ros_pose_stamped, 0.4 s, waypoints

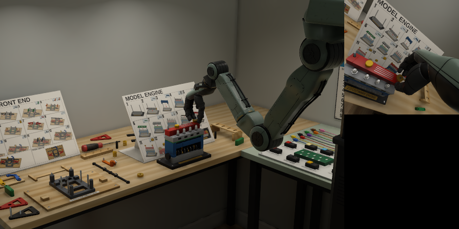R 691 -7 990, -1 -1 -100, 100 -10 -1, 31, tips 19 31 148, 31 81 150, 8 81 150, -13 48 79. Base. Camera -873 1419 1648, 74 -61 -29, -64 -77 0
pose: {position: {x: 0.6908, y: -0.0071, z: 0.9900}, orientation: {x: 0.740, y: 0.672, z: -0.006, w: 0.002}}
gripper: {position: 0.0309}
thumb: {thumb_x: 0.0192, thumb_y: 0.0310, thumb_z: 0.1483}
index: {index_x: 0.0313, index_y: 0.0810, index_z: 0.1495}
middle: {middle_x: 0.0080, middle_y: 0.0811, middle_z: 0.1497}
ring: {ring_x: -0.0133, ring_y: 0.0482, ring_z: 0.0794}
base: {forward: 0.0000, left: 0.0000, turn_left: 0.000}

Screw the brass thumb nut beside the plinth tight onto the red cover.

pose: {position: {x: 0.6913, y: -0.0075, z: 0.9897}, orientation: {x: 0.459, y: 0.888, z: -0.001, w: -0.001}}
gripper: {position: 0.0312}
thumb: {thumb_x: 0.0194, thumb_y: 0.0307, thumb_z: 0.1482}
index: {index_x: 0.0313, index_y: 0.0808, index_z: 0.1495}
middle: {middle_x: 0.0080, middle_y: 0.0810, middle_z: 0.1497}
ring: {ring_x: -0.0133, ring_y: 0.0480, ring_z: 0.0790}
